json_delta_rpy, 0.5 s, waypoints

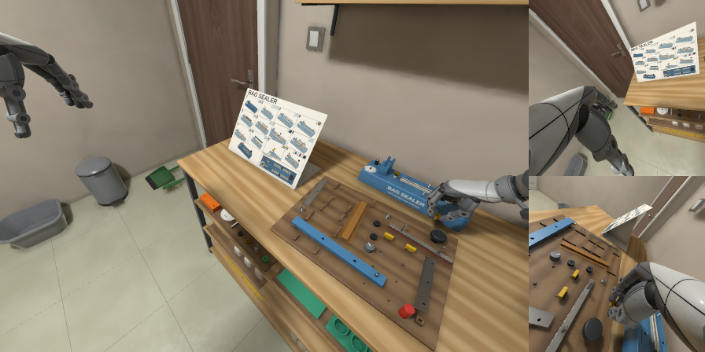R 552 -477 97, 2 3 -100, 76 65 3, 8, tips 17 39 134, 26 63 135, 7 62 135, -11 46 61. L 473 399 414, 0 0 -100, -100 0 0, 104, tips 9 10 133, 25 -112 135, 6 -113 135, -11 -113 131. Base. Camera 138 5 569, 76 5 -65, 6 -100 0

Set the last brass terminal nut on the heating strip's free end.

{"right": {"position": {"x": 53.9, "y": -109.3, "z": 8.0}, "rotation": {"roll": -0.2, "pitch": 0.7, "yaw": 5.1}, "grip": 0.00, "thumb": {"thumb_x": -0.9, "thumb_y": 15.4, "thumb_z": -5.1}, "index": {"index_x": -1.9, "index_y": -9.4, "index_z": -3.6}, "middle": {"middle_x": -0.6, "middle_y": -5.7, "middle_z": -3.0}, "ring": {"ring_x": 0.0, "ring_y": 0.1, "ring_z": 0.0}}, "left": {"position": {"x": 0.0, "y": -0.4, "z": 0.1}}, "base": {"forward": -0.1, "left": 0.0, "turn_left": 0.0}}
